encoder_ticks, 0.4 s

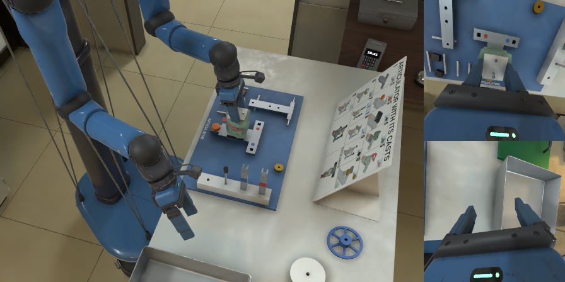R joints 21 -6 115 0 -75 132, 490 -374 162, 54 -20 -82, 32 -85 42, 86. L joints -27 4 104 -7 -99 -148, 461 48 126, 20 2 -98, 10 -99 0, 47. Torso joints 834. Base. Camera 769 -832 1157, -26 56 -78, 92 39 -2
2289,1982,3361,2051,1198,3555,86,1738,2098,3233,1974,924,360,47,834,0,0,2048

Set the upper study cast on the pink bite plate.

2289,1982,3361,2051,1198,3555,86,1738,2098,3233,1974,925,360,61,834,0,0,2048
